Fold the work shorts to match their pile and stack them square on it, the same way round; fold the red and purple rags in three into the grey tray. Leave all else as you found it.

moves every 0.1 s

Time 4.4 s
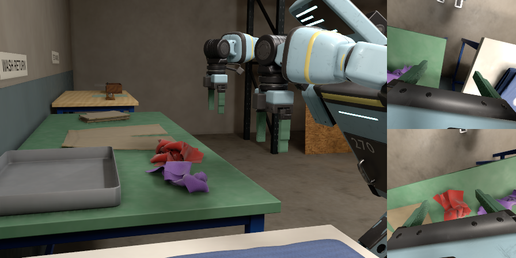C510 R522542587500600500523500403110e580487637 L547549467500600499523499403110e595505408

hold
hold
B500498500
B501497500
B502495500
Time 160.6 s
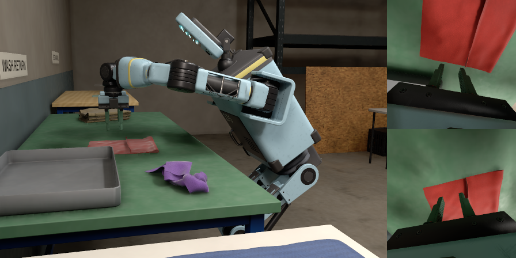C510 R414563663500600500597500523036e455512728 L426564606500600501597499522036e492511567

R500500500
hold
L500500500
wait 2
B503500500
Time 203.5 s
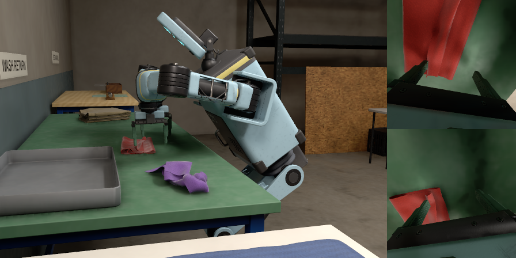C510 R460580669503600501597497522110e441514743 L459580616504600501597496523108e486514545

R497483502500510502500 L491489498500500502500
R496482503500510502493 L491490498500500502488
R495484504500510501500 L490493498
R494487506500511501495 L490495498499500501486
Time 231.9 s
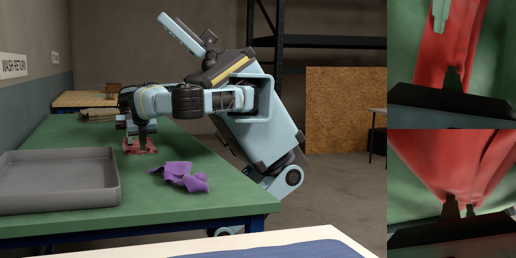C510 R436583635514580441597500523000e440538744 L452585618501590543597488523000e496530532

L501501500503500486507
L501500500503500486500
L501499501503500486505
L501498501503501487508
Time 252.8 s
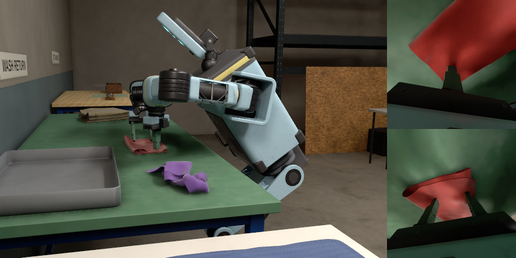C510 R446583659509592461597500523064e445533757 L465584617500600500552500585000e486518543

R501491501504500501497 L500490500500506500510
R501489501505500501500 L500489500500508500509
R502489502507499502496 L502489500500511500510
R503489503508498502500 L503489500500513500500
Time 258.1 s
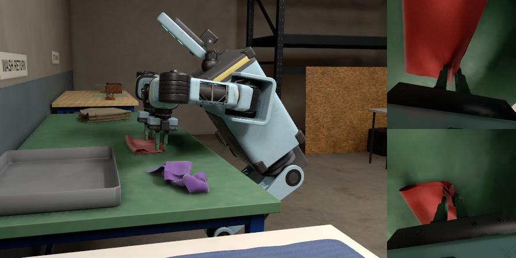C510 R452585665493600498593507535017e439523740 L469586616493600497594508534017e486519543

R497503500500500500493 L497503498501500499493
R496503499 L496503498
R496503499500501500496 L497503499500500499497
R496504499 L496503498
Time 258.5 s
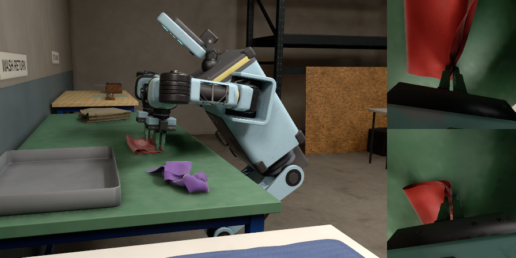C510 R451585664493600497594508534006e439523740 L468586616494600497594507534008e486519543

R497504500 L496503498500500500500
R496503500 L496503498
R497503500501500499495 L497503498
hold
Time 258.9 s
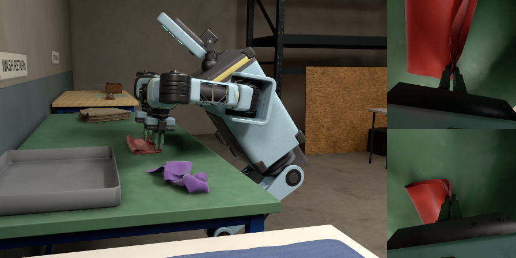C510 R450585664493600498594507534004e439523740 L467586616493600498594507534008e487520542

R499504501
hold
hold
R499503501
hold
R499504501
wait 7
L499502499
hold
hold
hold
L499502499500499500497
hold
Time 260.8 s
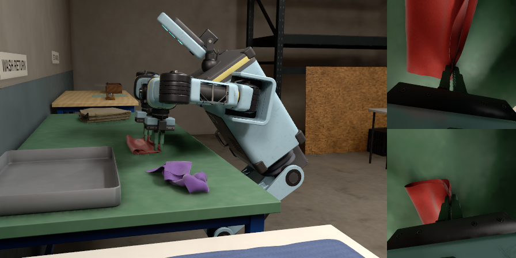C510 R450585664493600498594507535003e439523740 L467586616493600498594507534007e487520542

L500501499
hold
hold
L499501499
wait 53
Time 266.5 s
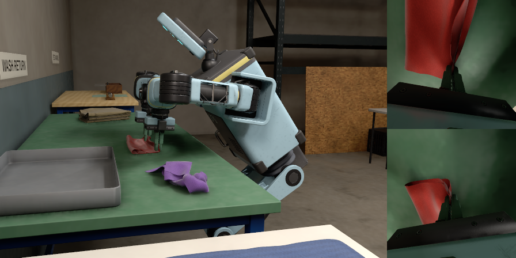C510 R450585664493600498594507535003e439523740 L467586615493600498593507535004e487520542

R498495501499501500500 L499493499499501500500
R497487501499501501500 L498485499499502501500
R496479500499501502500 L497478499499501502500
R496475500499501502500 L497475499499501502500
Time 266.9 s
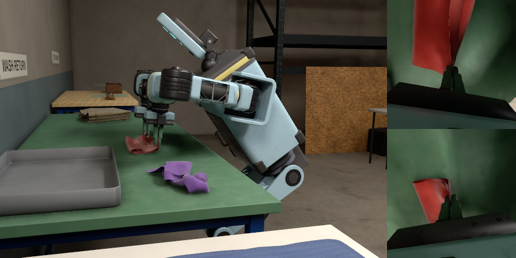C510 R449578664491600497594509533003e439520741 L466579615491600497594509533004e487517542

R494474499499502503500 L495474498499502503500e505481500
R492475499499502503500 L492475497499502503500e505483500
R488475497499502504500 L487475496498502504500
R485476497499502505500 L483476495498502505500
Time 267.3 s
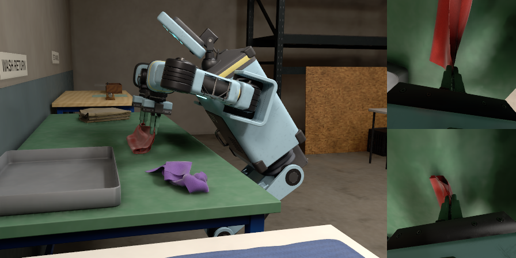C510 R445567663486599495594515530003e440514742 L461568614486599495594515530004e489510542

R483475497499502505500 L480475495498502505500
R482474497498502505500 L479475495498502505500
R483475497498502506500e504486500 L480475495498502505500
R484475497499502506500e504484499 L481475495498502505500
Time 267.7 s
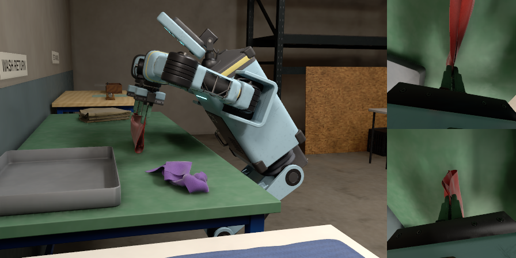C510 R437557661478597493593523527003e442509742 L452557612478597493594523527004e490505543

R486475497499502506500e504485499 L483474495498501506500
R486473498498501507500 L484473496498501507500
R486472499498501508500 L484473497498501508500
R486471499498502508500 L484471497498501508500e504485505
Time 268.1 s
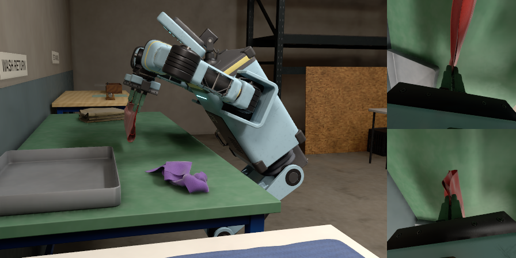C510 R432546661470595491592531525003e444503742 L446547610470595492592532525004e492501544

R487472499499502507500 L485471497498501507500e504485505
R488473499499501507500 L485472498498502507500e504487504
R489474499498501507500 L486475498498502507500
R490477500498502508500 L488478499498501507500
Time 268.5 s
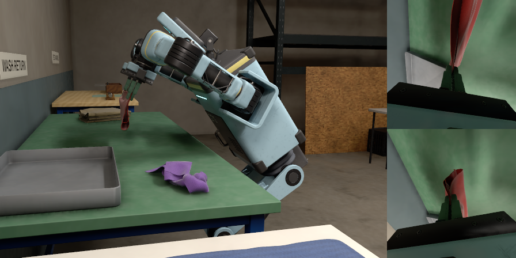C510 R427533660459591489588543522003e445498741 L439534609459590490588543521004e493495545

R492482500498502508500 L491482499498501507500
R494486500498501507500 L494486500498501507500
R497492500499501504500 L497492499
L499497500499500502500
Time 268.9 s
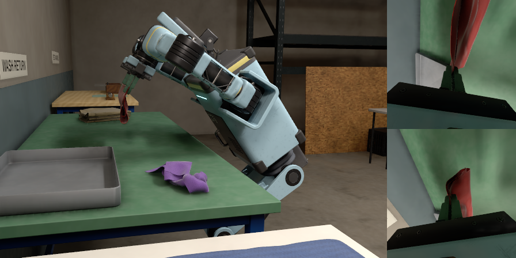C510 R425528660452587488585550520003e447496742 L437529609452587489585549520004e494493546

hold
hold
R500500501
hold
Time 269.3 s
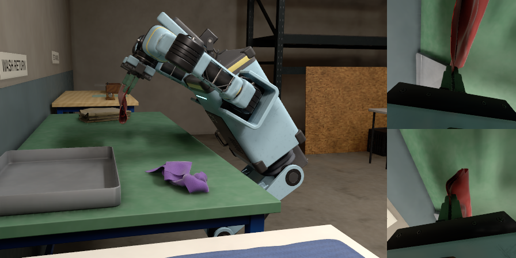C510 R425528660452587488585550519003e447496742 L436529609451587488584550519004e494493546

hold
hold
hold
hold
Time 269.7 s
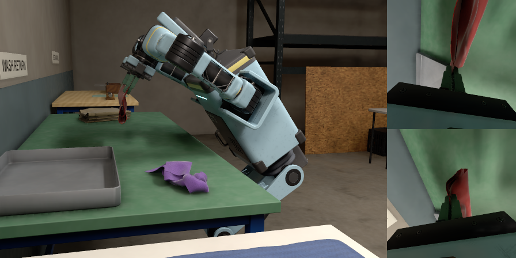C510 R425528660452587488585550519003e447496742 L436529609451587488584550519004e494493546

hold
hold
hold
hold
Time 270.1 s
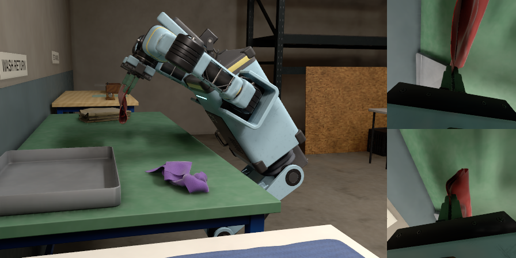C510 R425528660452587488585550519003e447496742 L436529609451587488584550519004e494493546

hold
hold
hold
B500503500
B500506500
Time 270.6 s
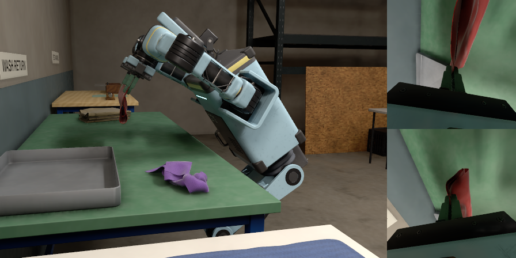C510 R425528660452587488585550519003e447496742 L436529609451587488584550519004e494493546

B500510500
B500513500
B500516500
B500519500
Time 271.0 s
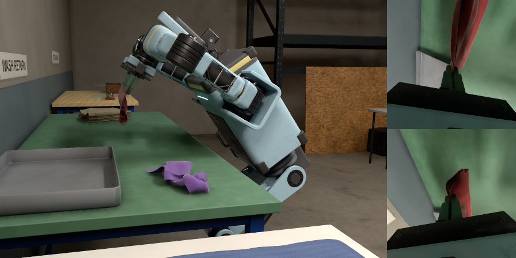C510 R426528655452587488585550519003e448496736 L438529604451587488584550519004e495493541

B500523500
B500526501
B500528501
B500530500
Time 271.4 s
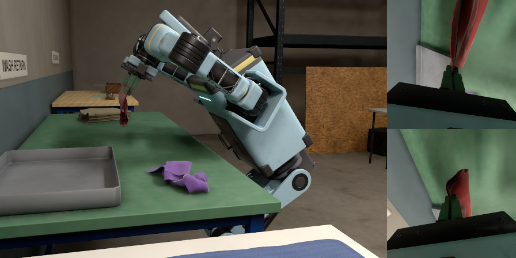C510 R428528644452587488585550520003e450496726 L440529593451587488584550520004e498493530

B500533500
B500535500
B500536500
B500537500
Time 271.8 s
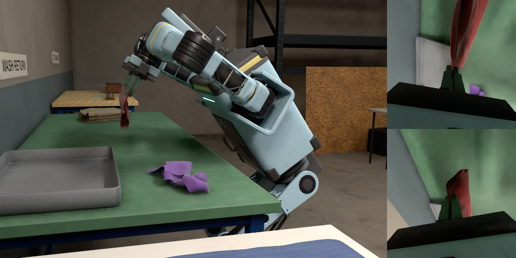C510 R432528629452587488585550520003e454496711 L444529579451587488584550520004e501493516

B500538501
B501539501
B501540501
B500540500
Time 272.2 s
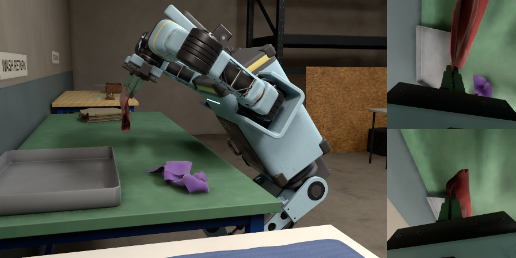C510 R435528613452587488584550520003e457496695 L447529562451587488584550520004e505493499

B500539500
B500538500
B500537500
B500536500
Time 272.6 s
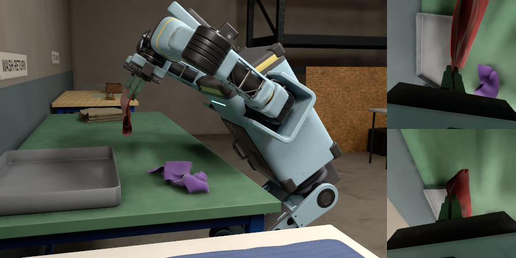C510 R439528599452587488584550520003e461496679 L451529548451587488584550520004e509493483

B500535501
B500533501
B500531500
B500528500
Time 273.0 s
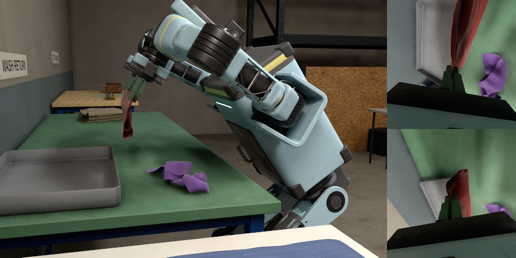C510 R442528582452587488584550520003e464496665 L455529532451587488584550520004e513493469

B500526500
B500523500
B501520500
B501517501
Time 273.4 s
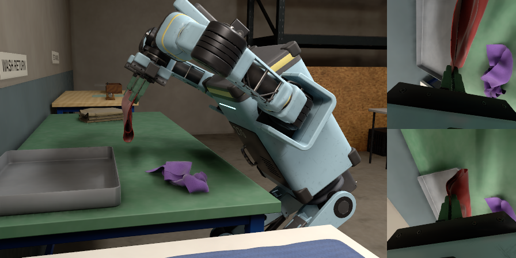C510 R445528573452587488584550520003e466496655 L457529522451587488584550520004e515493459

B500513501
B500510500
B500507500
hold
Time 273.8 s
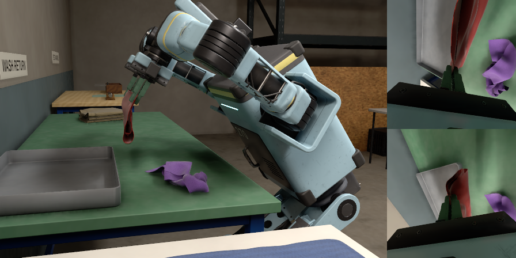C510 R446528568452587488584550520003e467496650 L458529518451587488584550520004e516493455

hold
hold
hold
hold
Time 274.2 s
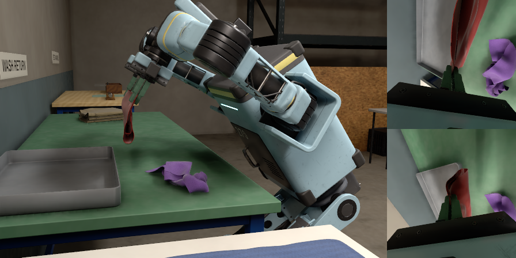C510 R446528568452587488584550520003e467496650 L458529518451587488584550520004e516493455

hold
L500500500
hold
R496500497500500501500 L496500497500500501500
R488500491499500504500 L488500491499500504500
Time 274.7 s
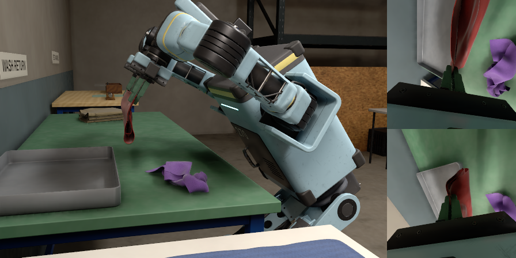C510 R444528567451586488584551520003e467496649 L457529517450586488583551520004e516493454

R479501485498500507500 L479501484498500506500
R473502481498500508500 L474502481498499507500
R470502479499500508500 L471503479498499508500
R468502478499499508500 L468503477498500508500
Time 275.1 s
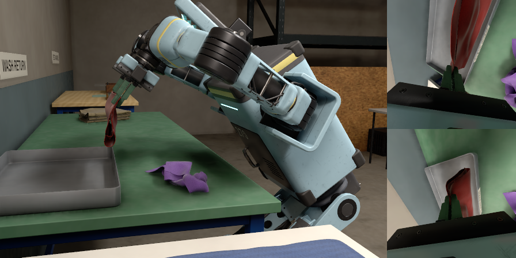C510 R433529559442580486578560519003e465497643 L445530509442580485578560519004e516497452

R466503477498499508500e496503483 L466502477499500507500
R464503477498500508500 L464503477499500507500
R462503478498500508500 L462504477498500508500e498509497
R462504479498500508500 L462505478498500508500e496507500
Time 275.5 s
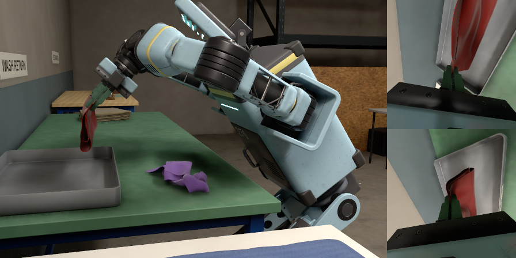C510 R417531549434573484571568517003e463499635 L429531499434573484571568517004e516501450

R462504481498500508500 L463504481498499508500
R462504483498499508500 L463505484498499508500
R463506486498499507500 L464506486498500507500
R464506489498500506500 L464506489499500505500
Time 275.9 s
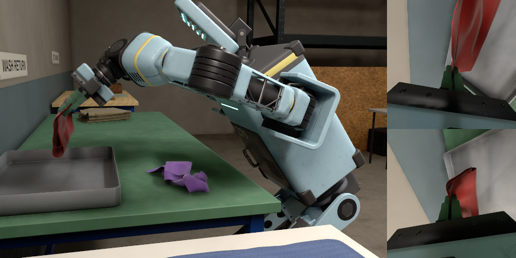C510 R401533542427566481564575516003e461504627 L414534492427566481564575516004e512505451

R465508491499500505500 L464508491499500504500
R464511491e499510483 L464511491499500504500
R462514491499500503500 L462514491
R461516491499500503500 L461517491500500502500
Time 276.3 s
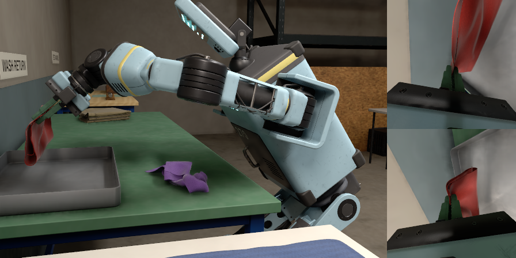C510 R386538538424562481560578515003e460509619 L398539488424563481561578515004e506510457

R462518492 L462518492500500503500
R464519492499500502500 L464519492
R467518492499500503500 L467519492499500503500
R470517493500500503500 L470518493
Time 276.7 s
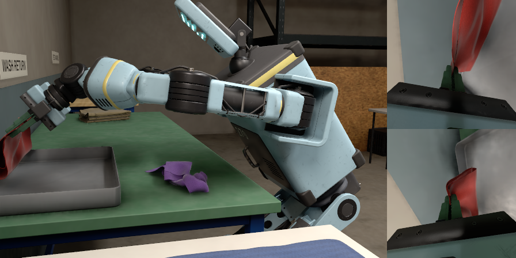C510 R371546535423560480558580515003e460517608 L383547485422560480558580514004e498517465

R474515495500500503500 L474516495500500502500
R479513496499500503500 L479512496500500503500
R486509497 L486508497
L494504498
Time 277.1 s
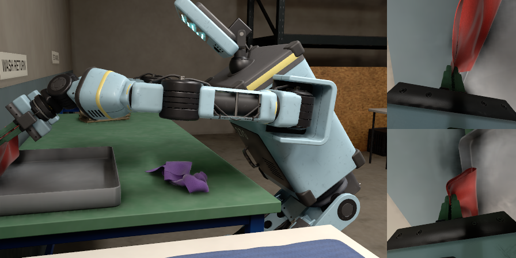C510 R363551533421558479556581514003e464524596 L375552483421558481556582514004e494522473

R498500500500501501500
hold
hold
hold
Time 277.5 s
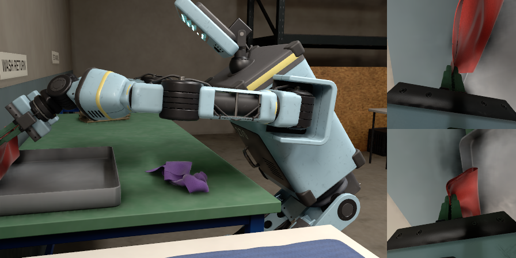C510 R363550533421557480556582514003e464524595 L375552483421558481556582514004e493522473

hold
hold
hold
hold
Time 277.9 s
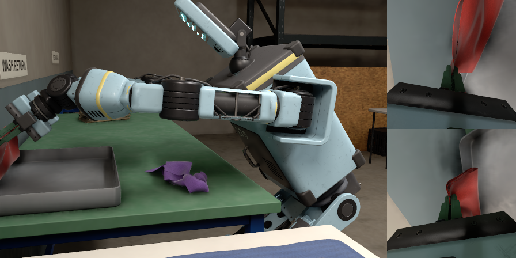C510 R363550533421557480556582514003e464524595 L375552483421558481556582514004e493522473

hold
hold
hold
hold
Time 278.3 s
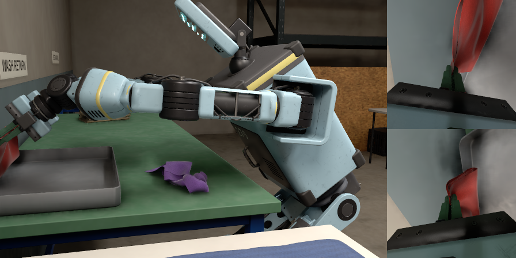C510 R363550533421557480556582514003e464524595 L375551483421558481556582514004e493522473

hold
hold
hold
hold
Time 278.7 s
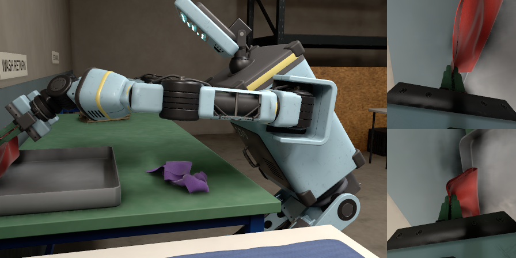C510 R363550533421557480556582514003e464524595 L375551483421558481556582514004e493522473

hold
hold
hold
hold
hold
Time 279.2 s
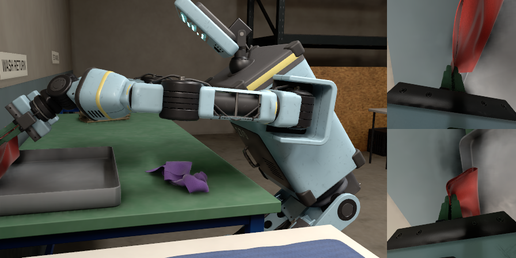C510 R363550533421557480556582514003e464524595 L375551483421558481556582514004e493522473

hold
hold
hold
R501506501 L500506500
R501513501 L501512501500499500500
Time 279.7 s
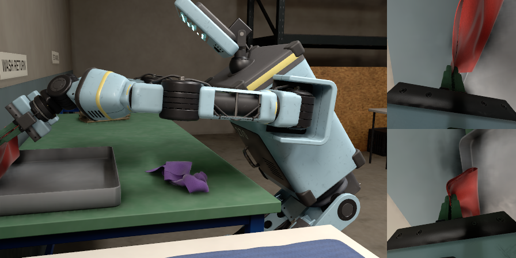C510 R363551533421557480556582514003e464524595 L375552483421558481556582514004e493522473

R501518502 L502517501
R503519502 L503519501
R505520502500500499500 L504520501e501504496
R506520502501500498500 L506519501500499499500
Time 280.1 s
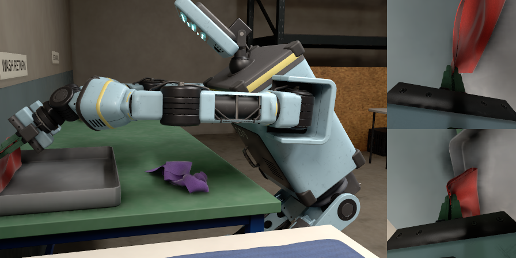C510 R364559534421558480556582514003e462528599 L377560484421558480556582515004e494525472

R509519503501500496500e497501509 L509519502501500496500
R513520503501500494500 L513521503501500494500
R516519504502500494500 L516519504501500494500
R518518504502500494500 L518518504501500494500
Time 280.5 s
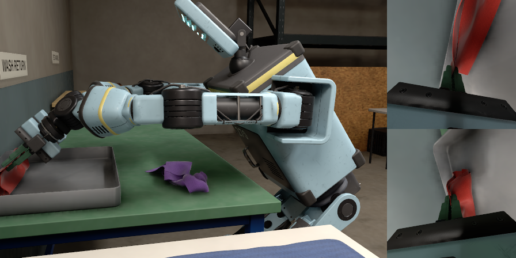C510 R368567535424563481561578515003e461529604 L381568485424562480560578515004e495527469

R518517504501500494500 L518517504502500494500
R518516504501500494500 L518516504502500494500
R518515505502500495500 L518514504501500495500
R518513505502500495500 L518513504501500495500
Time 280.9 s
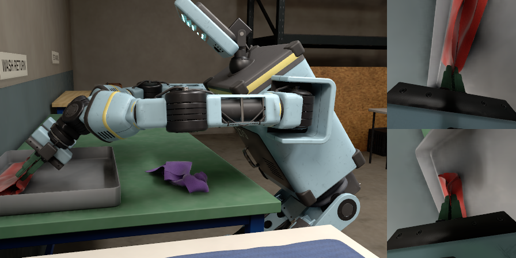C510 R376574536430569482567572517003e459530610 L389575487430569482567572517004e498528464

R518512505501500495500 L518512504501500495500
R517511504501500495500 L516511503501500495500
R514509503501500495500 L514509503501500495500
R510506503501500495500 L511507503501500495500
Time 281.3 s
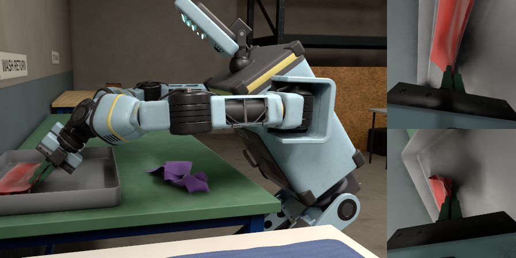C510 R384579538435574483572567518003e458530614 L396580488435574483572567518004e499528461

R505504502501500497500
L502501500
hold
hold
